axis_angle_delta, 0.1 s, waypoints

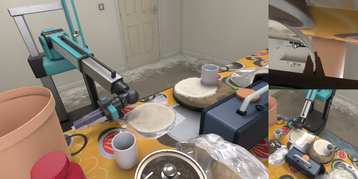R 749 -44 820, 3 -100 -9, 100 3 0, 2. Camera 1330 -21 1246, -79 35 -50, 47 87 -12

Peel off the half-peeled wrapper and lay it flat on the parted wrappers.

position: 0.4 0.1 -0.3; rotation: -0.63 -0.14 -0.76 0.2; gripper: 0.0
